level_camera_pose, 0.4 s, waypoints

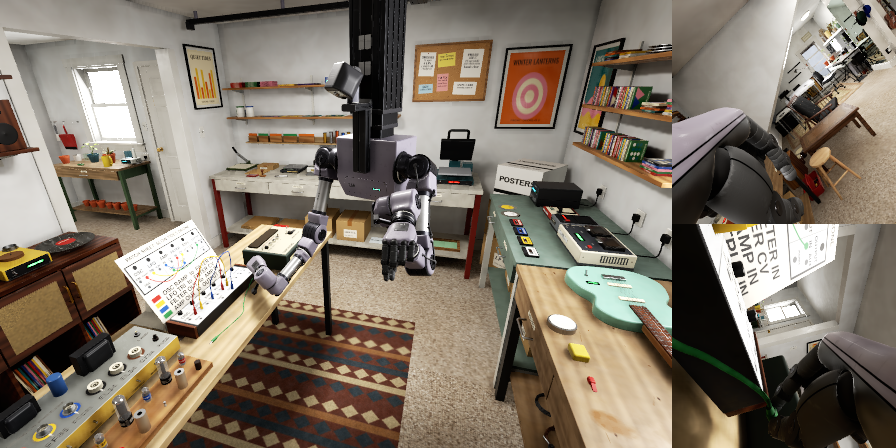R -395 793 1364, 6 60 80, -75 -50 43, 0, tips 13 36 124, 21 55 126, 5 44 66, -12 41 59, -27 39 53. L 120 423 682, -10 88 -47, 32 48 82, 7, tips 15 -31 124, 22 -62 125, 5 -43 74, -11 -40 66, -27 -37 59. Base. Camera 1678, -1 38 92, 100 3 0
R401698591506560580425450543000t500500500i500500500m500500500r500500500l500500500 L530606421490588453532548582007t500500500i500500500m500500500r500500500l500500500 B500500500

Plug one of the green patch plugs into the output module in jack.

R395697589502558582430443543000t502506498i500494498m500500501l500499500 L530606420490588453531548582007m500499499
